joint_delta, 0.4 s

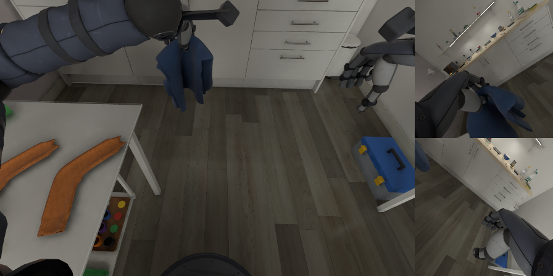R joints 105 69 -82 123 -101 82 -130, 482 -264 263, 0 0 -100, 100 9 0, 60, tips 15 9 125, 21 84 125, 4 84 125, -13 84 122, -28 87 109. L joints 93 35 -74 115 41 -95 75, 584 110 289, 37 4 -93, -92 -9 -37, 0, tips 18 -46 121, 31 -58 125, 3 -60 126, -13 -53 122, -27 -54 109. Torso joints 567. Base. Head 6 52. Camera 124 8 532, 61 6 -79, 10 -99 0

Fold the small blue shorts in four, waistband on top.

R501502501503501501501501t500500500i500500500m500500500r500500500l500499500 L501501501503501498500500t503468480i489521490m501513494r500500500l500500500 B609500498 E500499
